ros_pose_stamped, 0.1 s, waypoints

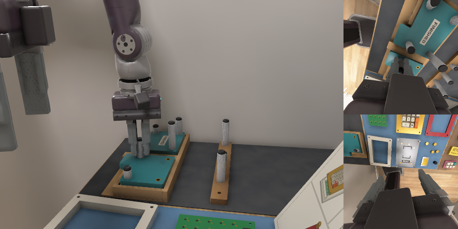R 306 -214 1087, 0 0 -100, 0 -100 0, 94. L 412 81 906, 0 0 -100, 100 -1 0, 15. Camera 456 -548 1203, 4 94 -34, 100 -5 -3
right_pose: {position: {x: 0.3064, y: -0.2137, z: 1.0871}, orientation: {x: -1.000, y: 0.000, z: 0.001, w: 0.000}}
right_gripper: {position: 0.0940}
left_pose: {position: {x: 0.4124, y: 0.0813, z: 0.9058}, orientation: {x: 0.709, y: 0.705, z: 0.000, w: 0.002}}
left_gripper: {position: 0.0149}

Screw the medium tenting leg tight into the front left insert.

right_pose: {position: {x: 0.3065, y: -0.2138, z: 1.0870}, orientation: {x: -1.000, y: 0.000, z: 0.001, w: 0.000}}
left_pose: {position: {x: 0.4121, y: 0.0814, z: 0.9063}, orientation: {x: 0.861, y: 0.509, z: 0.004, w: 0.003}}
left_gripper: {position: 0.0000}
